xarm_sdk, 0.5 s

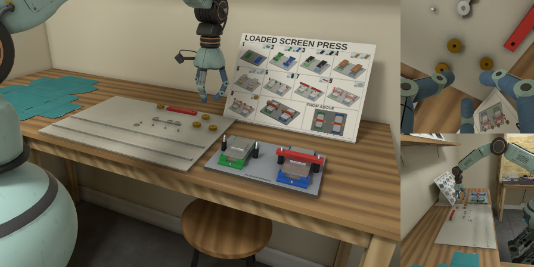R 599 -120 102, -2 -1 -100, 100 0 -2, 36, tips 0 -27 147, 22 13 147, -22 13 146. Base. Camera -289 -496 424, 83 37 -42, 42 -91 3
arm.set_servo_cartesian([599.0, -119.8, 101.9, -178.7, 0.3, 90.3])
arm.set_gripper_position(217)
arm.move_thumb(0.0, -26.7, 146.9)
arm.move_index(22.3, 13.1, 146.6)
arm.move_middle(-22.5, 12.9, 146.2)
base.move(0.0, 0.0, 0.0)

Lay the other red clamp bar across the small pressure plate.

arm.set_servo_cartesian([643.7, -21.6, 68.1, -180.1, -0.2, 90.3])
arm.set_gripper_position(218)
arm.move_thumb(0.0, -26.5, 146.9)
arm.move_index(22.6, 13.2, 146.7)
arm.move_middle(-22.2, 13.0, 146.3)
